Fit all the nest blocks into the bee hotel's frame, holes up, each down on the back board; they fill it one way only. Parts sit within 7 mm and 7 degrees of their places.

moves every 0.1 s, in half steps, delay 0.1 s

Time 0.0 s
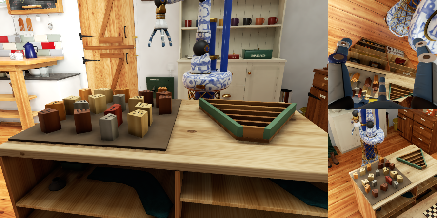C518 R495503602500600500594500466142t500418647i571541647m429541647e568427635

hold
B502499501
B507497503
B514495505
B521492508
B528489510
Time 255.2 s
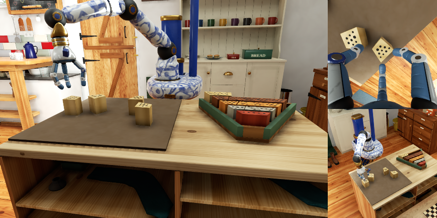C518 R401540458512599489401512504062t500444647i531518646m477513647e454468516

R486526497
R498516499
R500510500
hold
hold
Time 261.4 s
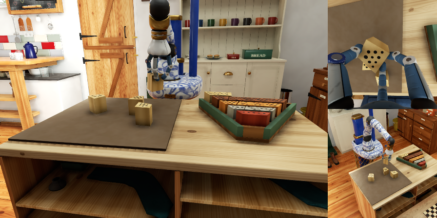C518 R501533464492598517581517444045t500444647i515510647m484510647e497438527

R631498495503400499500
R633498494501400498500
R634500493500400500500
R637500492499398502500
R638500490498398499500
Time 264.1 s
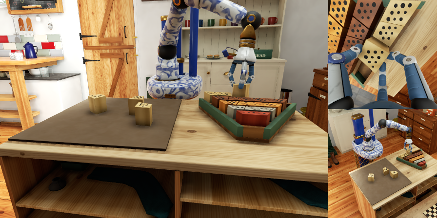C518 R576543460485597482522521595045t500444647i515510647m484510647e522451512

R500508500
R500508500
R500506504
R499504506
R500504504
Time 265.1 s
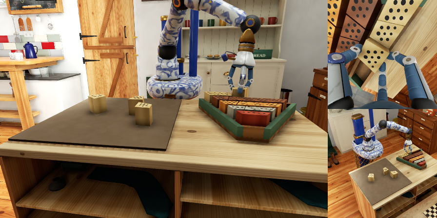C518 R575547460486598487523516596045t500444647i515510647m484509647e522454509

R498510495507500499500t500504499i500498500m502499500
R498510495505500498500t500506498i501497500m502498500
R497510496t500507498i501496500m503497500
R496508498t500510498i501494499m503495499
R498510499500500500500t500511499i501492499m503493498
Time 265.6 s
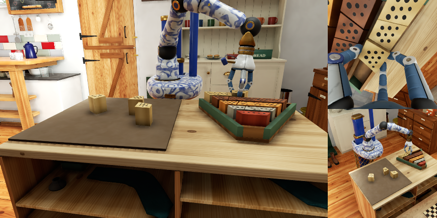C518 R575550459487599491523511597046t500444645i515511647m485511648e521456507

R498510499t500512501i500489498m502491497
R498510499
R498508499
Rt500502500i499498499m499498499
R498502499t500504501i499497499m499497499
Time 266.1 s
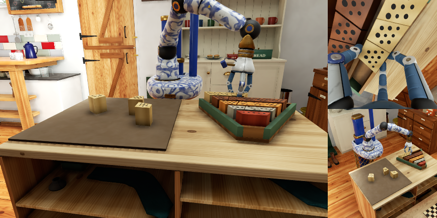C518 R575553459487599492523511597046t500443646i515511647m485510647e522457506

Rt500506500i499495498m499495498
Rt500508500i499493498m499493498
Rt500511500i500491498m500492498
Rt500513500i510503500m490503500
Rt500515499i508503498m492503498
Rt500516498i508503498m492504498
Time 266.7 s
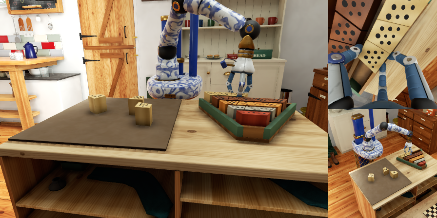C518 R575553459487599491523511597051t500446647i519514646m479513646e522457506

Rt500514498i508503498m492504498
Rt500511499i512503500m489505500
Rt500508499i515504501m486507501
Rt500505501i519506503m483509502
Rt500501501i513507502m492505502
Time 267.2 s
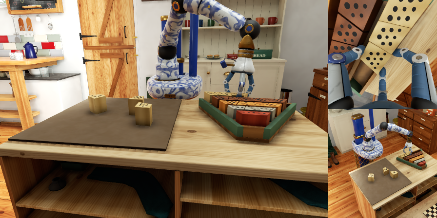C518 R574552458487599491523512597072t500449646i535519646m464521646e522457506

Rt500498501i503504501m498502501
Rt500497501i496501500m503499500
Rt500496500i494499500m503499500
Rt500497500
Rt500499499
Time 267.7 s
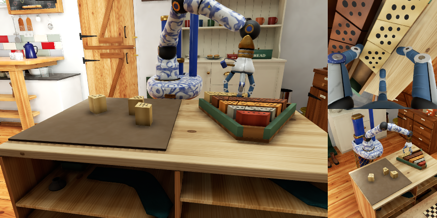C518 R575553459487599491523511597080t500443647i537523647m463523646e522457506

R497490501t500501499
R495470502t500504499
R479454501t500503500
R451448499501500503500
R416458502501498507500m500499500
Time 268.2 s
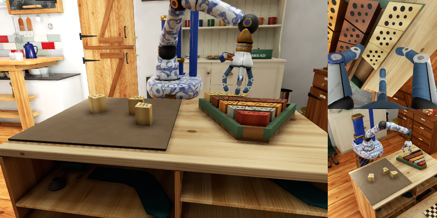C518 R569544459486599491523512597077t500446646i536522647m463523646e517452510

R388478503501496507500i501499500
R368494504501496507500
R357500503502496510500
R354500504502496510500
R354500504502498510500
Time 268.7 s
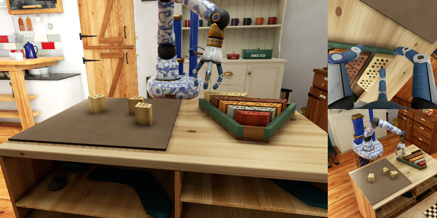C518 R534542460480598491518513598077t500446647i537521647m463522647e501442521

R354500504501498512500
R354498504501496512500
R354498504502496510500
R356500505502496510500
R368502504502498510500
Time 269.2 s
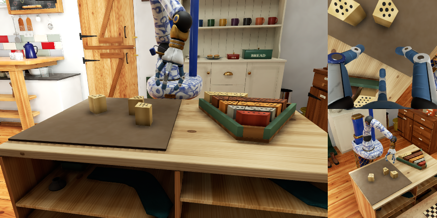C518 R494542461472596491513513598077t500446647i537521647m463522647e490437531

R386502502500498509500
R417506500501498507500
R452514502e479508498
R479518501
R493514501
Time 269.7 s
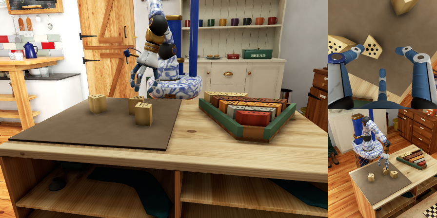C518 R474544462468594492512512599077t500446647i537521647m463522647e484438532

R500508500
hold
hold
R500500500
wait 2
Rt500490500i493496500m506496500
Rt500488500i493496503m507496503
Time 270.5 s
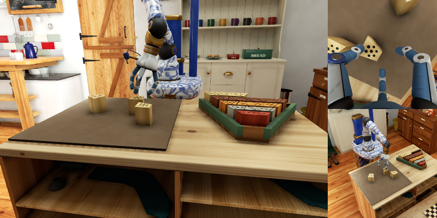C518 R474546462468594492512513599077t500446647i537521647m463522647e483438532

Rt500489500i493496503m507496503
Rt500491500i492495502m507496502
Rt500492500i489494500m509494501
Rt500493500i488493499m511494500
Rt500494500i488493498m511493499
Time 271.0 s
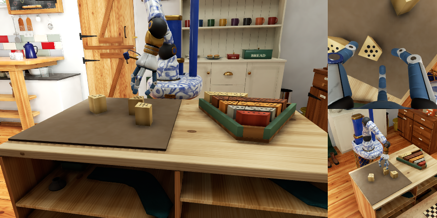C518 R474546462468594492512513599070t500429647i524514650m474515650e483438532

Ri488493497m512493498
Rm511493497
hold
hold
hold
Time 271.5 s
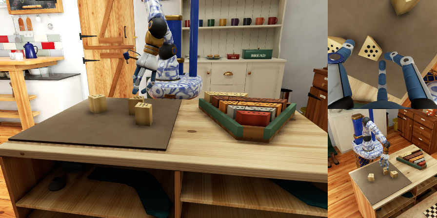C518 R474546462468594492512513599052t500424647i511507647m488506647e483438532

R500506500m501500500
R498516499499500502500
R498526499
R500532500
R501530498
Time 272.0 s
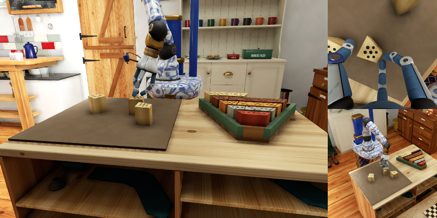C518 R474550462467594491512513598051t500425647i511506647m490506647e483440529

R499524497
R498514495
R498504495
hold
R501500498
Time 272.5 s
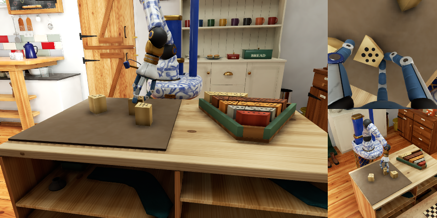C518 R474554461467594491511513598051t500425647i511506647m490506647e482442526

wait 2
Rt500511500
Rt500514501
Rt500514500
Rt500511500
Rt500513498i499499500
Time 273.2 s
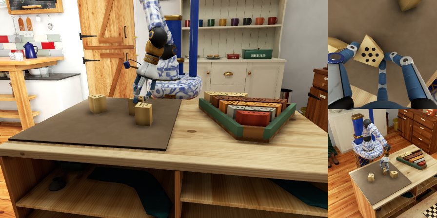C518 R474554460467594491511513598042t500437647i511507647m490507647e482442526

Rt500516498i499498500m500498500
Rt500518496i498496499m500496499
Rt500519497i498493498m500493498
Rt500519498i498489497m500489497
Rt500518501i498485496m500485496
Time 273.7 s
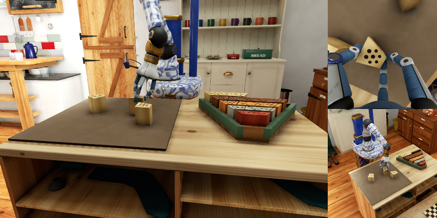C518 R474554460467594491511513598040t500444645i510510648m490510647e482442526

hold
hold
R516480499
R537454499
R571422498498502499500
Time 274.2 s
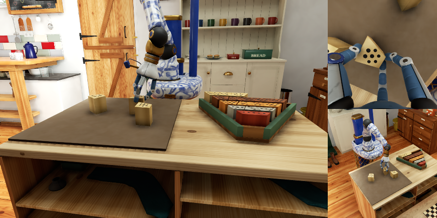C518 R478549460467594491511513598040t500442646i510508647m489507647e484440528

R602404498
R627422498500504500500
R641450496500504500500
R647478494500504500500
R646494496498506499500
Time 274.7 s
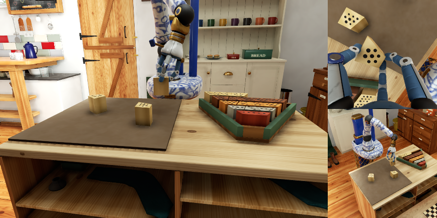C518 R508533460467594491514515598040t500442646i510508647m489507647e497437529

R646500496
R646500496498504499500
R644500495498504499500
R644500495498504499500
R644500495498504499500
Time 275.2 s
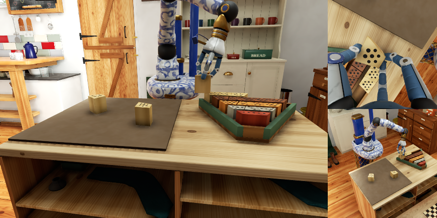C518 R547533458466594491519516597040t500442646i510508647m489507647e515447514

R644500495499504497500
R637500496499504497500
R621500497
R591502497496502498500
R560508497
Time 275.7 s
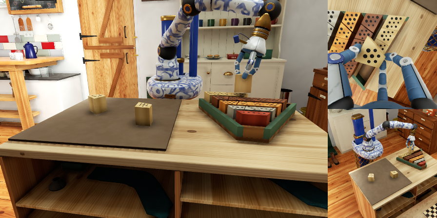C518 R583533457466594492522516596040t500442646i510508647m489507647e539464508

R529524497
R510538498
R500536500
R497526501
R498516499
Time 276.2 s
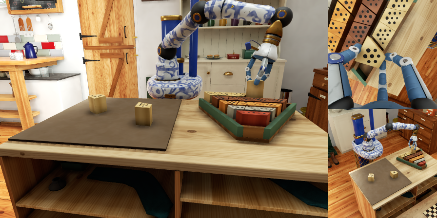C518 R589540457467594491523517596040t500442646i510508647m489507647e543469507

R500508500
R500504500
hold
hold
hold
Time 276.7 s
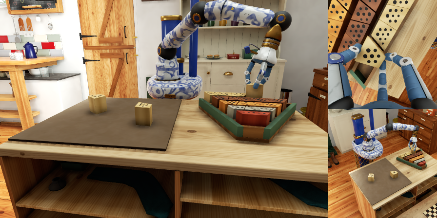C518 R589542457467594491523517596040t500442646i510508647m489507647e543469507

R500500500499500502500
R497504501500498504500
R496506500500498504500
R496506500
R499506502
R500508500e496506494
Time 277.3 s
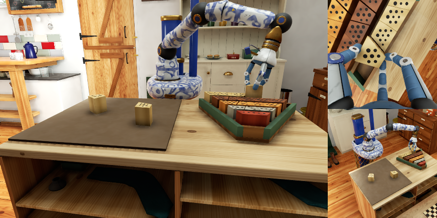C518 R588544457465593491521518596040t500442646i510508647m489507647e544470506

R501508503
R502506505
hold
R499504502502500501500
R498506499504500500500
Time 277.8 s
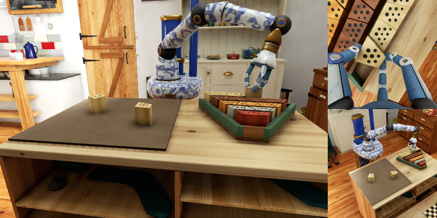C518 R589545458465593491521518596040t500442646i510507647m489507647e543471506

R497508496508500497500
R496508495508500497500
R496508495508500497500
R496510494508500497500
R496510494505500498500
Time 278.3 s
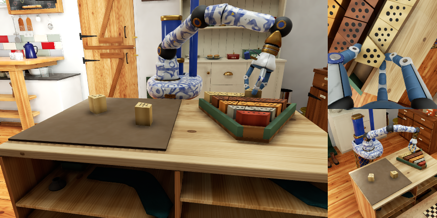C518 R588548457466594497522511597040t500442646i510507647m489507647e543475503

R497510496504500497500
R498510499503500499500
R498510499
R500508500
R500506500
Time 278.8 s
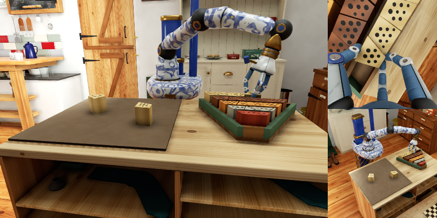C518 R587551456467594500522508597040t500442646i510507647m489507647e543477502

R500504500
R500504500
hold
hold
hold
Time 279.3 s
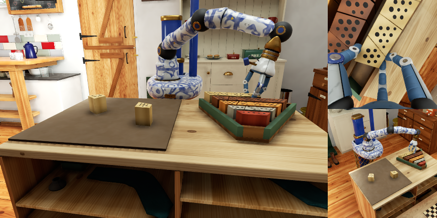C518 R587552456467594500522508597040t500442646i510507647m489507647e543477502

Rt500504500i508504499m492505499
Rt500506501
Rt500507501i508504499
Rt500508501i508504499m492503499
Rt500508501i510506501m490505500
Rt500507500i512507502m488506501
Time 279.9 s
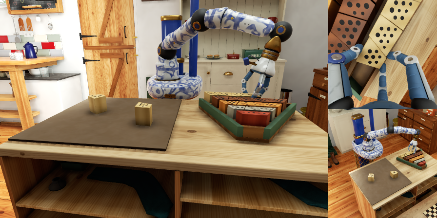C518 R587552456467594500522508597052t500444647i519512646m480512646e543477502

Rt500505499i510506502
Rt500503499m495503502
Rt500501498
Rt500500499
Rt500499500
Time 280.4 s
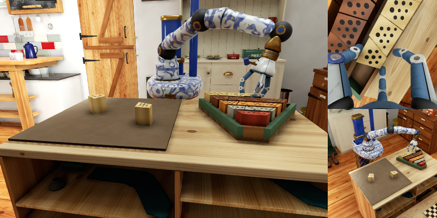C518 R587552456467594500522508597069t500444646i530519648m469518648e543477502

Rt500499501
R499496502t500499502
R495478502498502499500t500501503
R487458500498508499500t500502503
R462442500493524496500t500503501
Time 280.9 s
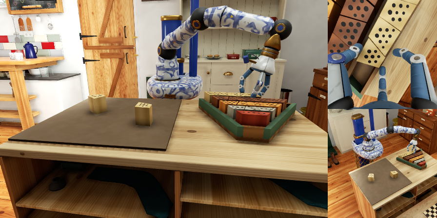C518 R586548456467594500524509597070t500443649i530519648m469518648e542474503

R432440501487542495500t500502499i501500500
R396458501481564493500t500501498i502500499m499500499
R372484499480580492500
R358496501480590492500t500499499m498501499
R353498501480592492500
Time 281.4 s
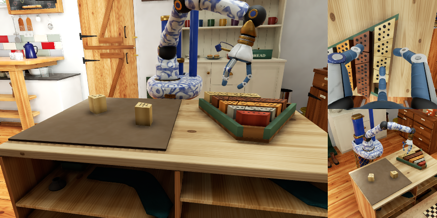C518 R554539456475597501581521555070t500444647i532519647m468518647e519453510

R352500500480594492500
R353500501481594493500
R353500501484594492500
R353500501486594493500
R353498501488594494500
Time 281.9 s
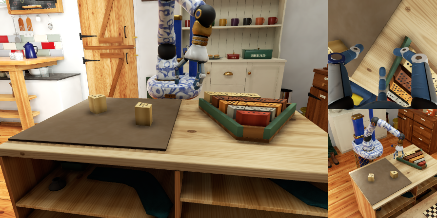C518 R518539457484599502596516477071t500444647i532519647m467519647e502440523

R353498501488594492500e450488524
R354500499490594493500
R353500501494594495500
R356500500494594495500
R355500502496594494500
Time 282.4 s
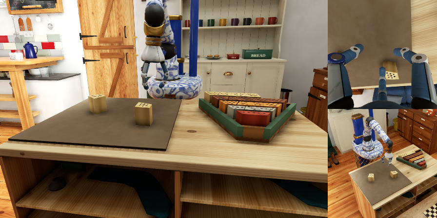C518 R479539457493600504541506409072t500444647i532519647m467519647e489439527

R353500501498594495500
R354500499498594495500
R356502500500594496500
R358504501502592496500
R373514502504582497500
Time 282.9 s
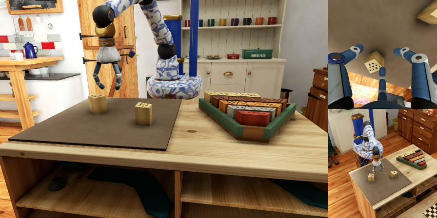C518 R440540458503600506455507411072t500444647i532519647m467519647e475448521

R397526503504568497500
R432528501503544499500
R464524500502524501500
R487516500
R496510500
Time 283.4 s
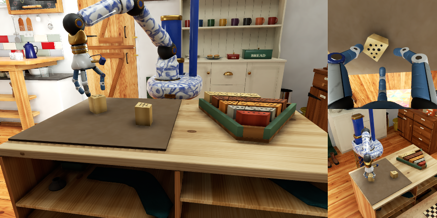C518 R423546458507600507425510434072t500444647i532519647m467519647e466458515

R500504500
hold
hold
hold
R500500500t500488500i491495502m509495502
hold
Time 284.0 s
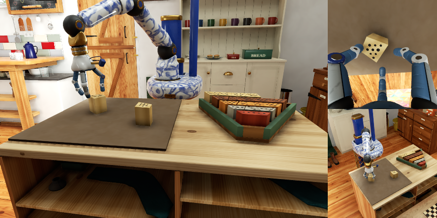C518 R423546458507600506426509434072t500444647i532519647m467519647e466458515

Rt500489500i491494501m509494501
Rt500495499i488493498m512493498
Rt500497500i490494498m510494498
hold
Rt500499500
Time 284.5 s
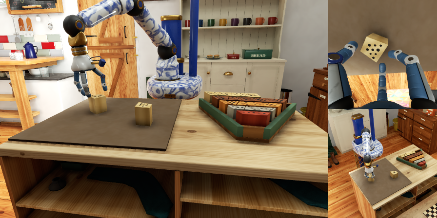C518 R423547458507600506426509434056t500430647i516510647m483510647e466458515

hold
hold
R501506498
R503512499497500501500
R502520501
R500524500
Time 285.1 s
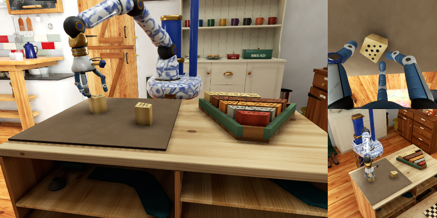C518 R424548458506600505426508434054t500430647i515509647m485509647e466458515

R500524500
R504518502
R504510505
R504504505
hold
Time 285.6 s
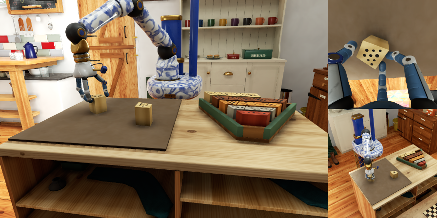C518 R424553458506600505426508434054t500430647i515509647m485509647e466459515

hold
hold
Rt500516500
hold
hold
Rt500508500
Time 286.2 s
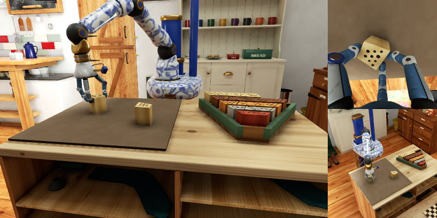C518 R424553458506600505426508434046t500442647i515510647m485510647e466459515

Rt500510499i501498499m501498499
Rt500513499i501497499m501497499
Rt500515499i501495499m501495499
Rt500515499i500493499m501493499
Rt500516499i500491498m501490498
Rt500516500i499489498m501488497
hold
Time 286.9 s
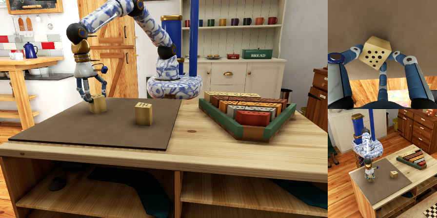C518 R424553459506600505426508434045t500445646i516511647m485511647e466459515

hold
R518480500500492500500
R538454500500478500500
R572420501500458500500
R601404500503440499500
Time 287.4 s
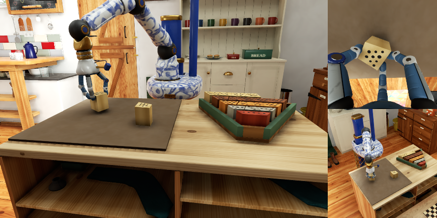C518 R430547458506600506434508425045t500445647i515510647m485510647e471452518

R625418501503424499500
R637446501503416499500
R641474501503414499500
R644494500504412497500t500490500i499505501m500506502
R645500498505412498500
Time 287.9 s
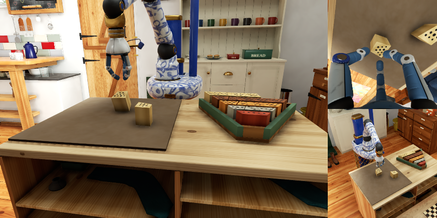C518 R465531459500600509501509400030t500460646i515501645m486500644e487440527

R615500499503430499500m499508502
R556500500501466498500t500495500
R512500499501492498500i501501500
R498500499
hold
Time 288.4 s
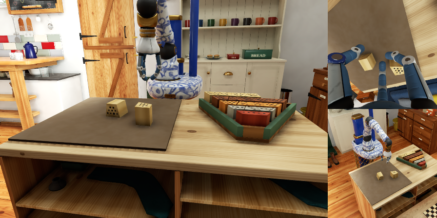C518 R484532458496599510541511409043t500446647i515508647m485509647e492439527

R500500500500500500500
R495500497500508500500
R488500496502518501500
R476500494504540502500
R462500492504562505500
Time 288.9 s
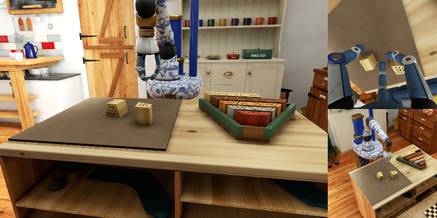C518 R482532458497599511531512406043t500446647i515508647m485509647e491440525

R450500488506580505500
R442500486510590507500
R440500485511594510500
R441500483511596513500
R438500484512596515500
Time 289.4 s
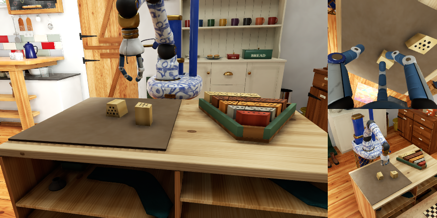C518 R468531454502598520453518414043t500446647i515508647m485509647e487447516

R438502484511594517500
R440524485513594518500
R440556485515594519500
R443568484517590520500
R446558486516582522500
